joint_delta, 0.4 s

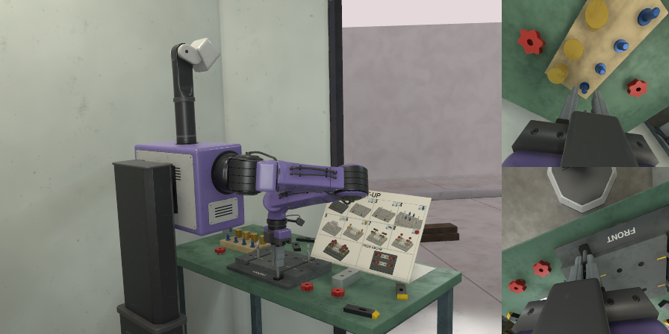R joints 83 43 69 130 -84 -88 -53, 323 -106 72, -1 0 -100, 19 98 0, 9. L joints 92 65 65 97 -70 -79 -8, 491 357 70, -1 0 -100, -89 -46 0, 28. Torso joints 825. Base. Camera -788 -1186 613, 67 73 -13, 73 -68 -4

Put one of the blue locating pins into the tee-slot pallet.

R493498510482504498485491 L498499500498499502499500 T501 B500500500
